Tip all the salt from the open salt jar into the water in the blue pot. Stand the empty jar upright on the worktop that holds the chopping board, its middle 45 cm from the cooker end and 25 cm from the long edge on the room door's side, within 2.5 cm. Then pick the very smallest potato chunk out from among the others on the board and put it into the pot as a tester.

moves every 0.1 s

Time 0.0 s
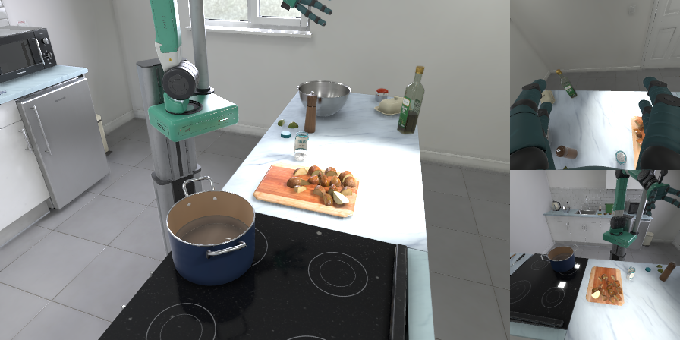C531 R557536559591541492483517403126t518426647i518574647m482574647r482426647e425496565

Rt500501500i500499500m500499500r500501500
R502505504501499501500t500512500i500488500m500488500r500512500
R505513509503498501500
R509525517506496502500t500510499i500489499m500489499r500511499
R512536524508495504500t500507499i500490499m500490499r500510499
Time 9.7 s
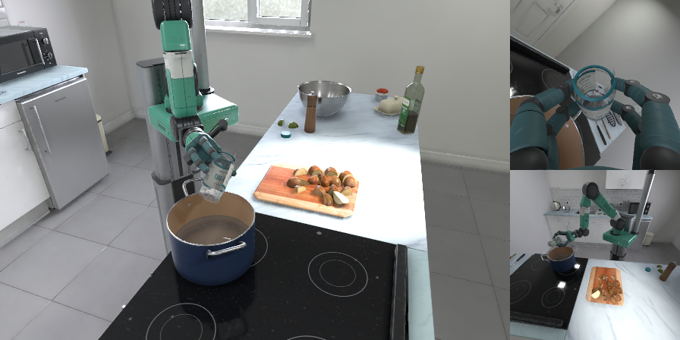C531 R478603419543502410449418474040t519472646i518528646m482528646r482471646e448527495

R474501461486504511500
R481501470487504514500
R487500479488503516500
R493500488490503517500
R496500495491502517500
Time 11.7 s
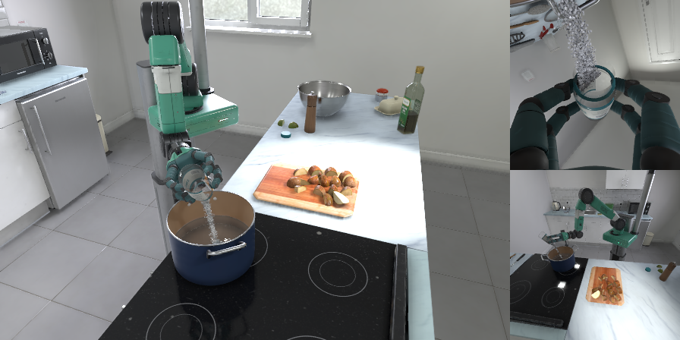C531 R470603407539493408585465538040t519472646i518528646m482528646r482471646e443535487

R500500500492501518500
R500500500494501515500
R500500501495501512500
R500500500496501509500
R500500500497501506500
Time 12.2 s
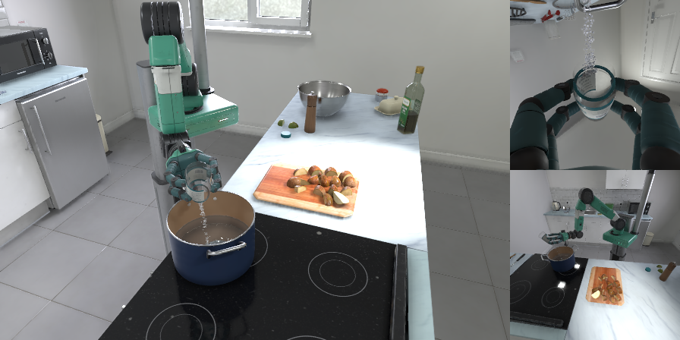C531 R470603407539493408591489539040t519472646i518528646m482528646r482471646e443535487

R500500500498500504500
hold
R500500500500500500500
hold
hold
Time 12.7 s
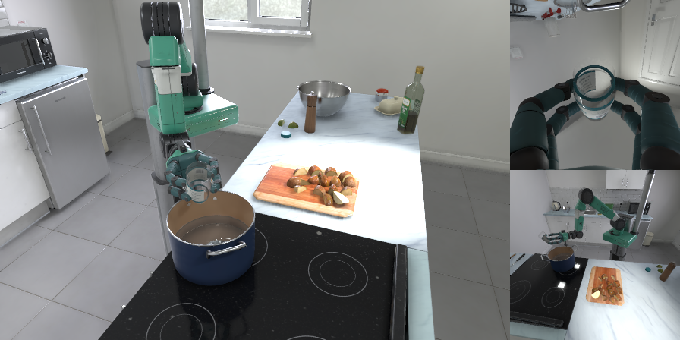C531 R470603407539493408592491539040t519472646i518528646m482528646r482471646e443535487

hold
hold
hold
hold
hold
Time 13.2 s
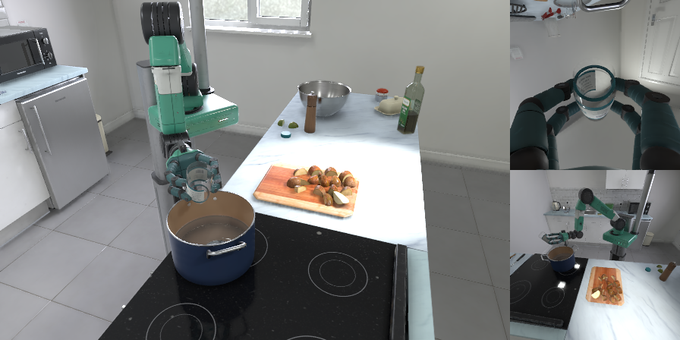C531 R470603407539493408592491539040t519472646i518528646m482528646r482471646e443535487

R500500500504499491500
R500500500509499480500
R500500500513498469500
R500500500516497461500
R500500500519496455500
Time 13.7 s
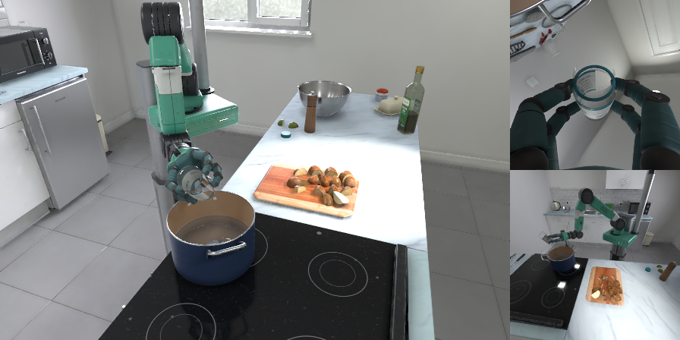C531 R470603407539493408575444536040t519472646i518528646m482528646r482471646e443535487

R500500499521496451500
R500499500522496449500
R500500500522496450500
R500500500521496452500
R499500500519496455500
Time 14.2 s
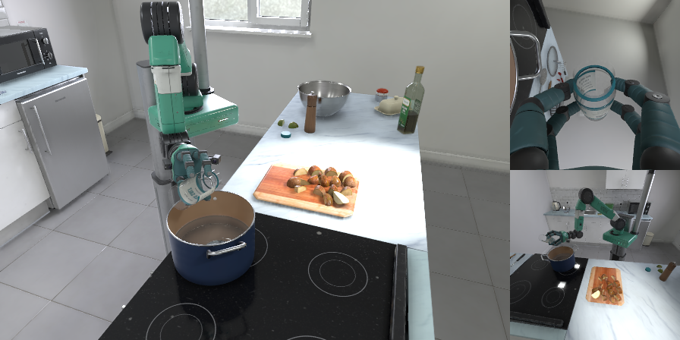C531 R470603407539493408511401512040t519472646i518528646m482528646r482471646e443535487

R500500500516497461500
R502500503514497469500
R515500517513496478500
R528500534512494486500
R536500544511494491500
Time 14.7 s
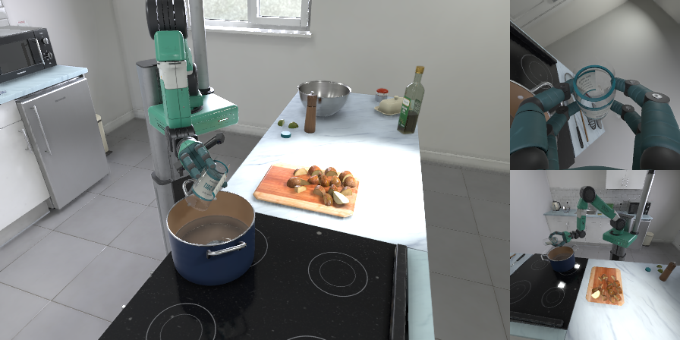C531 R477603416543498410461409484040t519472646i518528646m482528646r482471646e446532490

R537501545511494493500
R537501544512493493500
R537501545512493493500
R537500545512494493500
R537500545513495494500
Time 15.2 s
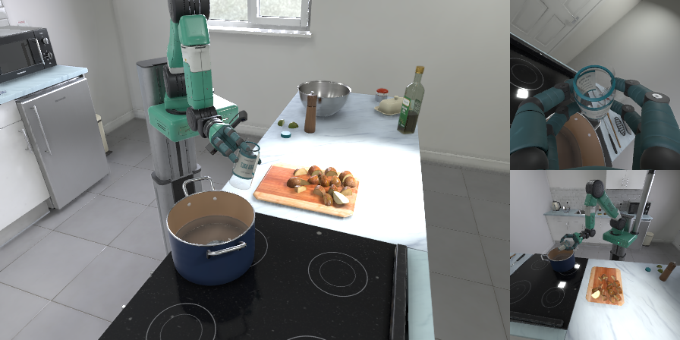C531 R496604438553510416453421461040t519472646i518528646m482528646r482471646e458524501

R536500543516495496500
R535500542518495499500
R535500541519496500500
R536501542518497500500
R536503543516497499500
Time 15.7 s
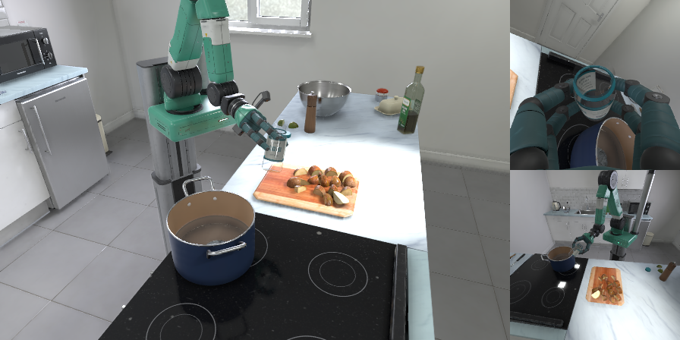C531 R515605460559532426454437437040t519472646i518528646m482528646r482471646e465512520

R537505545514497498500
R537506544513497497500
R538508544512497497500
R538509544510497496500
R537511544508498495500
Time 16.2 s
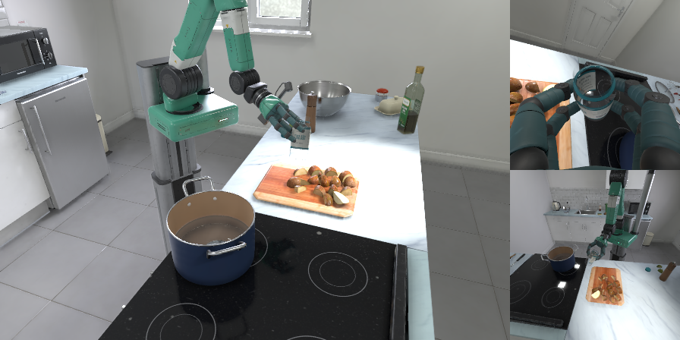C531 R534609483564543436454454424040t519472646i518528646m482528646r482471646e474510535

R536513544507498493500
R536514544506497492500
R536515543505497492500
R536516542506497494500
R536518543508497496500
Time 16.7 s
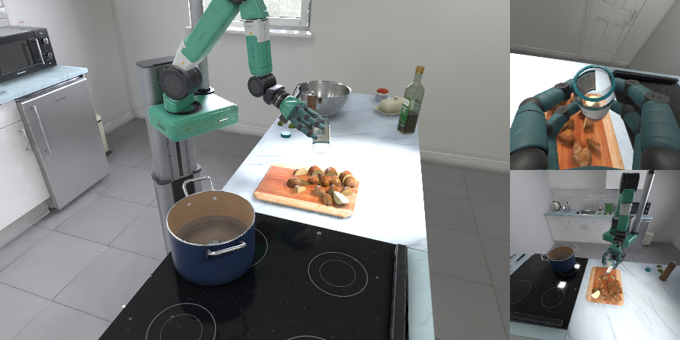C531 R552616505571541443453469418040t519472646i518528646m482528646r482471646e490516544

R535518543509497498500
R535519543509497499500
R536519542509497500500
R536519542510498501500
R536519542510498501500
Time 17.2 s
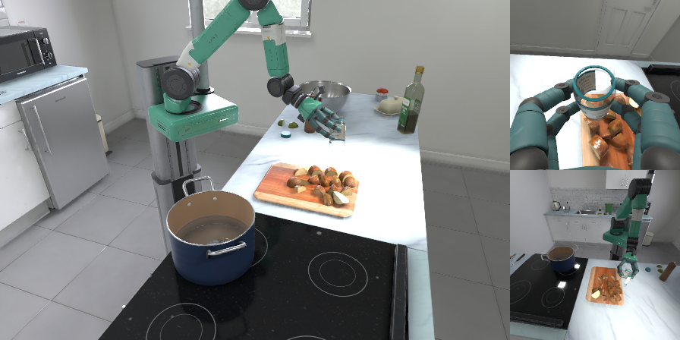C531 R570626526574549454456483412040t519472646i518528646m482528646r482471646e501523556

R535519543509498501500
R535519542509498501500
R535518542509498501500
R535519541509498501500
R531523537508498501500
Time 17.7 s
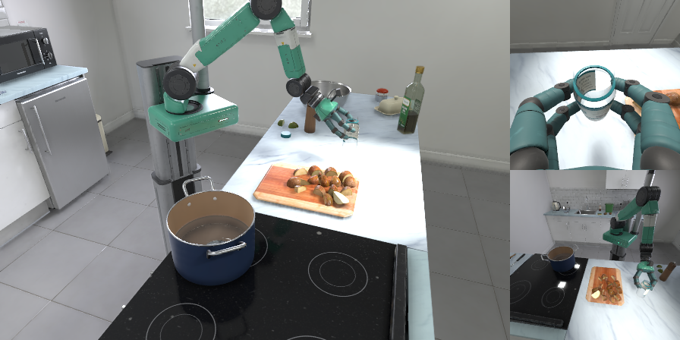C531 R588636548574557464459496409040t519472646i518528646m482528646r482471646e509531568

R525527530507498501500
R515530518
R507530508
R501525502
R500517500
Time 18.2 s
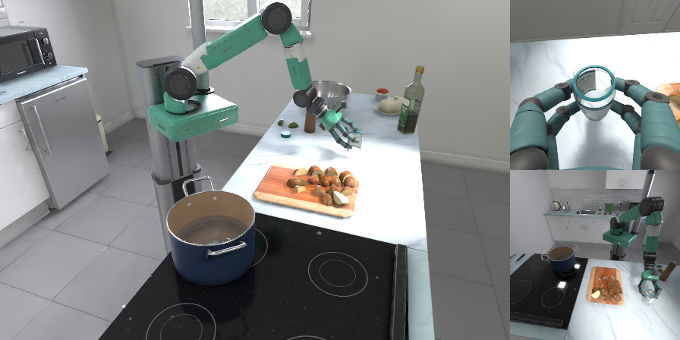C531 R594650554574559467460500408040t519472646i518528646m482528646r482471646e517543572

R499509500
hold
R500500500
hold
hold
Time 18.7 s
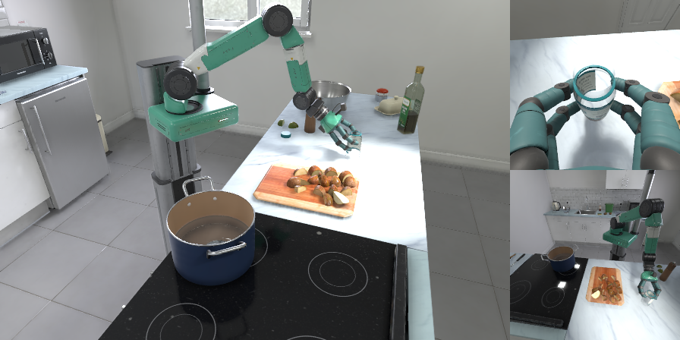C531 R594652554574559468460500408040t519472646i518528646m482528646r482471646e519545572

Rt500509498i500486497m500486497r500514497
Rt499500500i500499500m500499500r500501500
Rt500498500i500502500m500502500r500498500
Rt500496500i500504500m500504500r500496500
Rt500490500i500510500m500510500r500490500
